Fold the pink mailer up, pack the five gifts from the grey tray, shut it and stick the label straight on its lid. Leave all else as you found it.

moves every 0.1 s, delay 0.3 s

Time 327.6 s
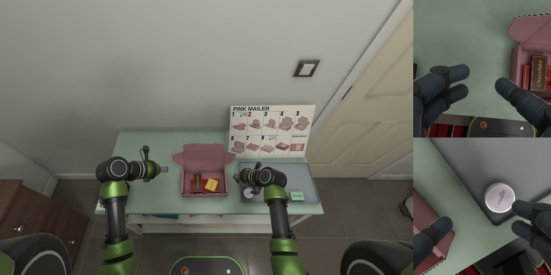C555 R549722335504599510584502446060t500461645i512538646m488538646e557657230 L450686339499590544600500502026t500522645i512479646m488479647e449657228 E500554

R502506498
hold
hold
hold
R501509502499498500500t500502500i500499500m500499500
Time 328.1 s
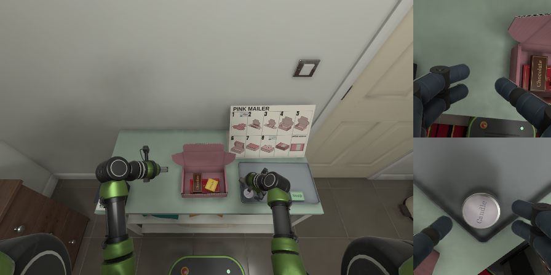C555 R554732333503600504578500437060t500461645i512538646m488538646e557657231 L450686339499590544600500502026t500522645i512479646m488479647e449657227 E500554

R502516504499496501500t500507499i500495499m500494499
R502520504t500503500i500498500m500498500
R502518502499498501500t500509499i500493499m500493499
R501515499t500499501i500500501m500501501
R500512499
R500508499
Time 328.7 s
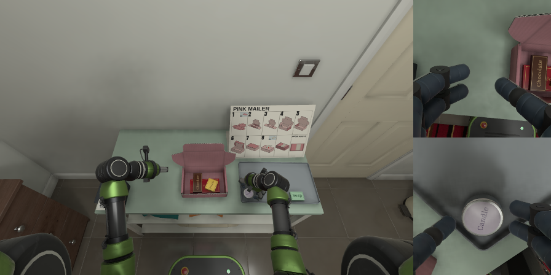C555 R555735335502600504580500440053t500465645i512535646m488534646e557657235 L450686339499590544600500502026t500522645i512479646m488479647e449657228 E500554

Ri500501500m500501500
hold
hold
Rt500504500i500496500m500496500
Rt500505500i500490500m500490500
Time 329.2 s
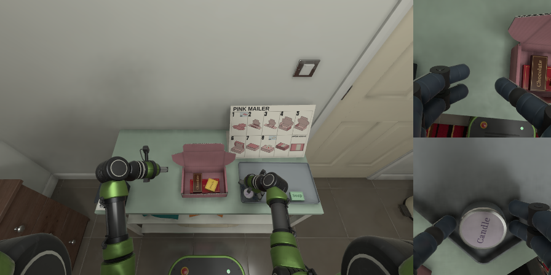C555 R555740335502600503580500440053t500464646i512535647m488535647e557657237 L450686339499590544600500502026t500522645i512479646m488479647e449657228 E500554

Rt500505500i500495500m500495500
Rt500506500i500495500m500495500
Rt500503499
Rt500508497i500494498m500492498
Rt500513496i500490498m500487497
Rt500515496i500490497m500486496
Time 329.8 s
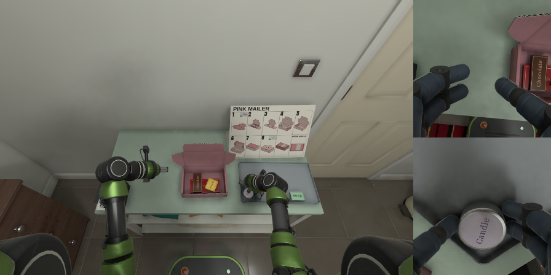C555 R555740335502600503580500440043t500469646i512528647m488530647e557657237 L450686339499590544600500502026t500522645i512479646m488479647e449657228 E500554

Rm500484496
Rt500514497
Rm500484496
R500495499
R500485500
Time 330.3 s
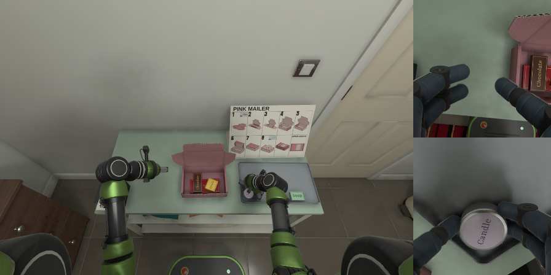C555 R555740335502600503580500440038t500471645i512523645m488530647e557657237 L450686339499590544600500502026t500522645i512479646m488479647e449657228 E500554

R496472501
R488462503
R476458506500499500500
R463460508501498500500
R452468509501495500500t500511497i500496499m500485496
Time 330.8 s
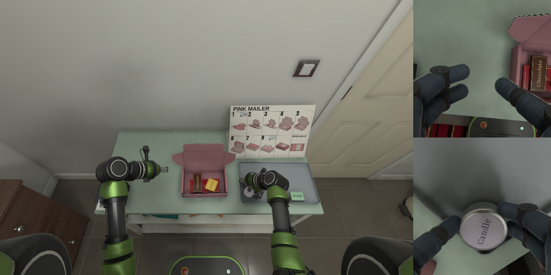C555 R554734335502600503580500440038t500471645i512523645m488530647e557657236 L450686339499590544600500502026t500522645i512479646m488479647e449657227 E500554

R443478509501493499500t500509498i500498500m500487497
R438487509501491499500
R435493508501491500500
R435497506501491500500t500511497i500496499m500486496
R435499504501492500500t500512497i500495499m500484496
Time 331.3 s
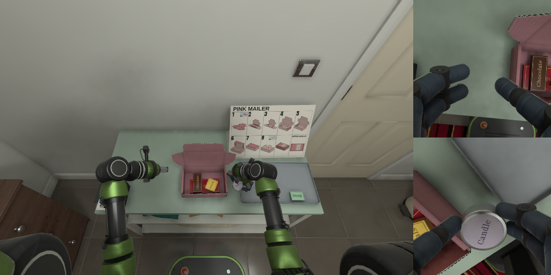C555 R537720339503600504583500445038t500471645i512522645m488530647e557657236 L450686339499590544600500502026t500522645i512479646m488479647e449657228 E500554

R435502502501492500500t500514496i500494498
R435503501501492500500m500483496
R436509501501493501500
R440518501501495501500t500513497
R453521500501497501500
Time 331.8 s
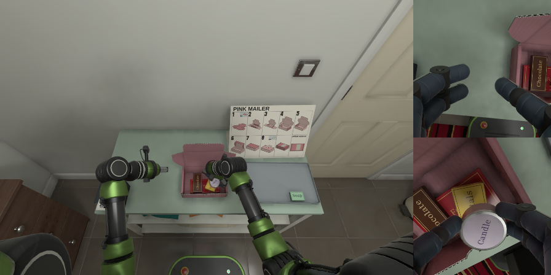C555 R510719342504600506589499455037t500472645i512521645m488530647e555657245 L450686339499590544600500502026t500522645i512479646m488479647e449657227 E500554

R472516499
hold
hold
Rt500509498i500498500m500487497
hold
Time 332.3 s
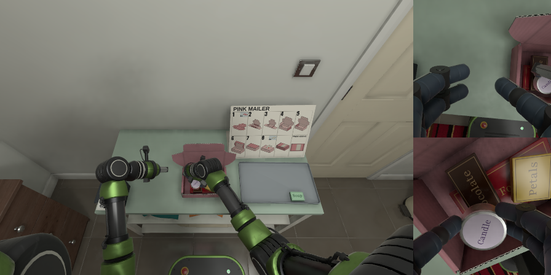C555 R490725343503600507592500461037t500472645i512521645m488530647e548655254 L450686339499590544600500502026t500522645i512479646m488479647e449657227 E500554

hold
Rt500509498
R501507499
R501518499
R502525499
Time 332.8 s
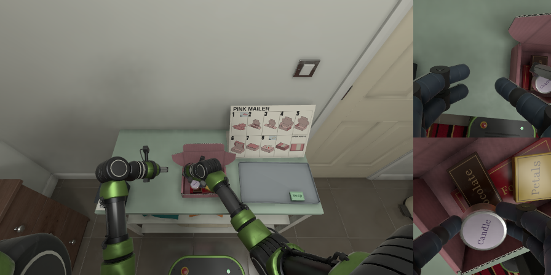C555 R489726343503600507592500461038t500471645i512522645m488530647e547655254 L450686339499590544600500502026t500522645i512479646m488479647e449657227 E500554

R501525498
R501517498
R500509498
Rt500504500i500499500m500493499
Rt500501500i500501500m500500501
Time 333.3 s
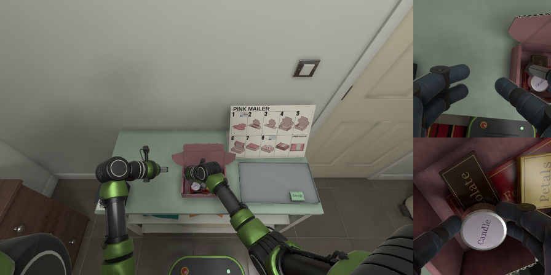C555 R490733343503600507592500461038t500471645i512522645m488530647e547655255 L450686339499590544600500502026t500522645i512479646m488479647e449657227 E500554

Rt500499500i500502500m500502500
Rt500498500i500503500m500503500
Rt500496500i500504500m500503500
Rt500493500i500511501m500506500
Rm500507500
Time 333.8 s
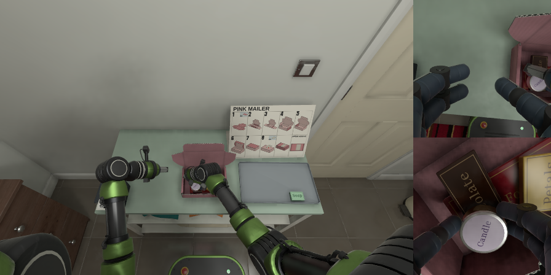C555 R490734343503600507592500461041t500470645i512523646m488532647e546655256 L450686339499590544600500502026t500522645i512479646m488479647e449657227 E500554

Ri500509501m500507500
hold
Rm500499500
Rm500497500
hold
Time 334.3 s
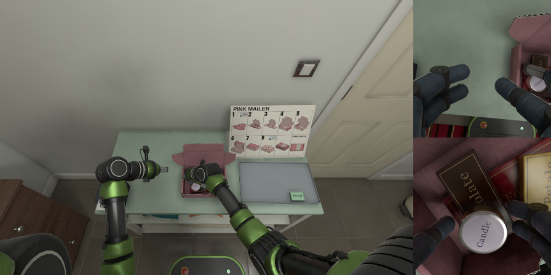C555 R490734343503600507592500461056t500463645i512534647m488539647e546655256 L450686339499590544600500502026t500522645i512479646m488479647e449657227 E500554

hold
R504479497500499500500
R510460496t500496500i500505500m500503500
R527455495500496500500t500490500i500511500m500509500
R545467493500494500500i500510500
R559481493500492499500
R565489493500491499500
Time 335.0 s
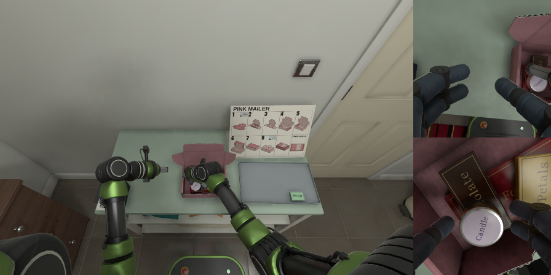C555 R491729343502600507592500461057t500462645i512536647m488537647e548655254 L450686339499590544600500502026t500522645i512479646m488479647e449657227 E500554

R567494494500491499500
R567497493500490500500
R567501492500490500500
R567504491500490499500
R567506491500490499500
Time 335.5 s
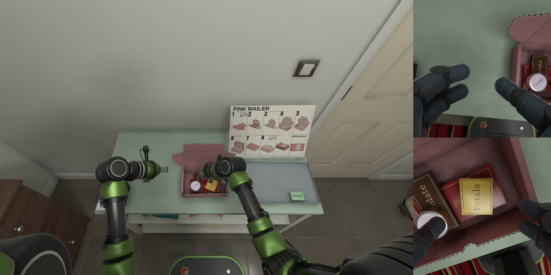C555 R513719341502600508596500471075t500453645i512546647m488545647e555657245 L450686339499590544600500502026t500522645i512479646m488479647e449657227 E500554

R567507490500490499500
R567508490500490499500
R567509490500490499500
R567509490500491499500
R567509490500493499500
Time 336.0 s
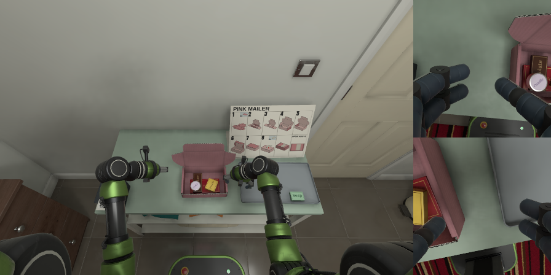C555 R541720338500600509599501486075t500453645i512546647m488545647e557657240 L450686339499590544600500502026t500522645i512479646m488479647e449657228 E500554

R567510491500495499500
R567511492
R567512492
R567512491
R567511491
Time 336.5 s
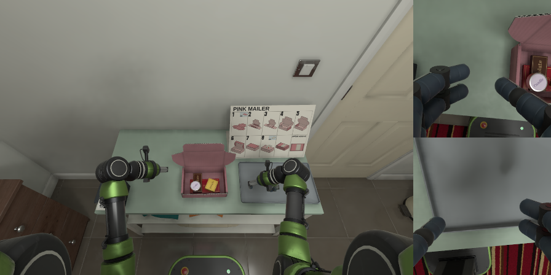C555 R568723334499600509600501498075t500453645i512546647m488545647e559657243 L450686339499590544600500502026t500522645i512479646m488479647e449657227 E500554

R566512492
R565515493
R561517495
R543513496
R523507497
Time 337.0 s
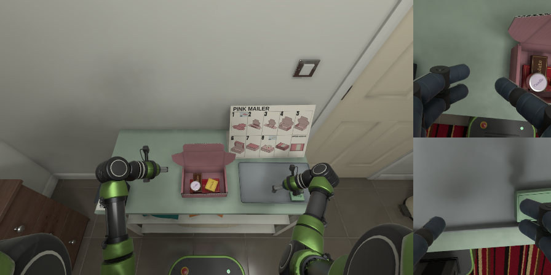C555 R596728331499600509600501499075t500453645i512546647m488545647e567656251 L450686339499590544600500502026t500522645i512479646m488479647e449657227 E500554

hold
hold
hold
hold
R499500499
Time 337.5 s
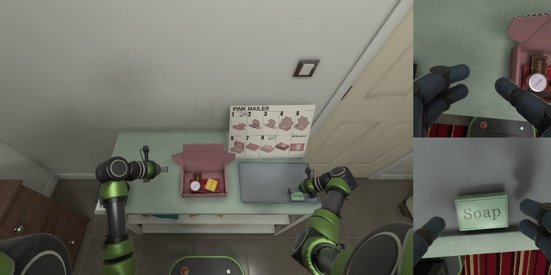C555 R612733330500600509600501499075t500453645i512546647m488545647e575653257 L450686339499590544600500502026t500522645i512479646m488479647e448657227 E500554

hold
R499500500
hold
hold
hold
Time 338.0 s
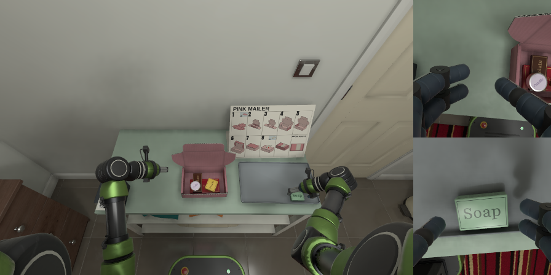C555 R612733330500600509600500499075t500453645i512546647m488545647e575653258 L450686339499590544600500502026t500522645i512479646m488479647e448657227 E500554

R499508498499499500500
R498516498
R498521497498499500500
R499519497499499500500
R499513498
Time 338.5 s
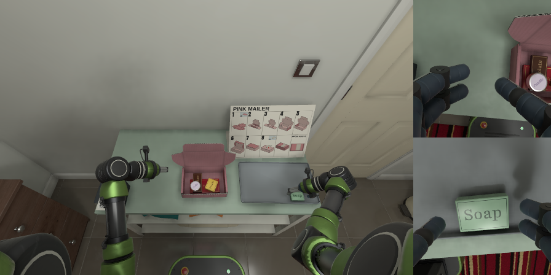C555 R612734330500600508600500499075t500453645i512546647m488545647e575653258 L450686339499590544600500502026t500522645i512479646m488479647e449657227 E500554

R499506498
hold
hold
hold
hold
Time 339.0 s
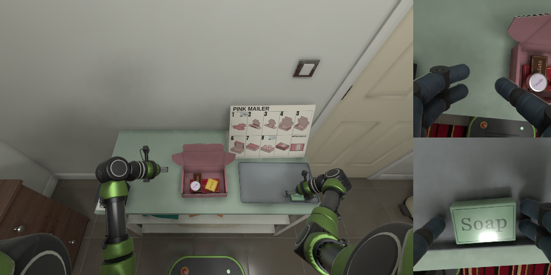C555 R612740330500600507600500500075t500453645i512546647m488545647e577652260 L450686339499590544600500502026t500522645i512479646m488479647e448657227 E500554

R500500499t500509500i500492500m500492500
R501499499t500512500i500488500m500488500
Rt500512500i500488500
Rt500502500i500498500m500498500
Rt500507499i500496499m500496499
Rt500514497i500491498m500491498
Rt500516497i500488498m500488498
Rt500517497i500487498m500487498
Rt500516497m500486498
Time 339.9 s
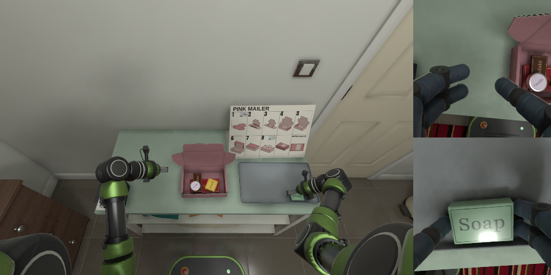C555 R612740330500600507600500500058t500462645i512538647m488538647e577652261 L450686339499590544600500502026t500522645i512479646m488479647e448657227 E500554

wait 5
R496490500
R490482502
R477476504
R464477505
R451479505
R443481506
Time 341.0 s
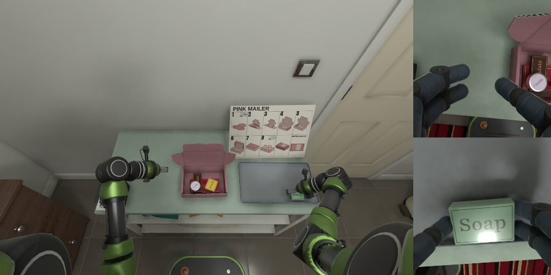C555 R610736331500600507600500500057t500464645i512538647m488537647e576652260 L450686339499590544600500502026t500522645i512479646m488479647e448657227 E500554

R438483506
R437484507501501500500
R437486507
R437487507502501499500
R436488507503501499500
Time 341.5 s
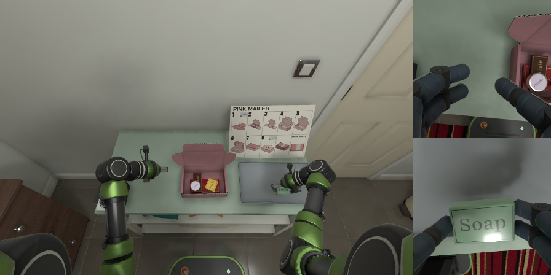C555 R589728334500600507600500500057t500464645i512538647m488537647e566656252 L450686339499590544600500502026t500522645i512479646m488479647e449657227 E500554

R436489506503502499500
R436489506503502499500
R436490506
R436491507503501500500
R436492507502501500500
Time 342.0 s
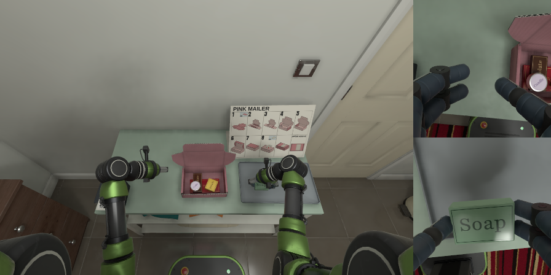C555 R563722338503600509600497498057t500464645i512537647m488537647e559657245 L450686339499590544600500502026t500522645i512479646m488479647e449657227 E500554

R435495506502501500500
R435498507
R435501506
R436505506
R437511505
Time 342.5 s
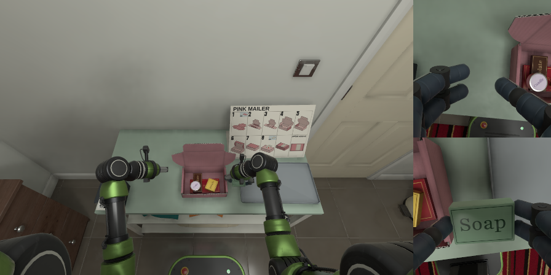C555 R536719341505599512600496496057t500464645i512537647m488537647e557657243 L450686339499590544600500502026t500522645i512479646m488479647e449657227 E500554

R442516504
R459514502
R478508500
hold
hold
